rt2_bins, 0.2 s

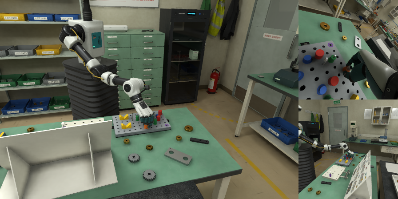R 693 -230 44, 0 0 -100, 99 -17 0, 7, tips 16 32 124, 16 62 125, 7 45 63, -10 43 56, -22 41 51. Base. Camera 1183 -925 624, -51 74 -45, 82 58 3

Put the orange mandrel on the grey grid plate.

0 128 128 124 128 128 128 255 128 128 128 128 128 128 128 128 128 128 128 128 128 128 128 128 128 128
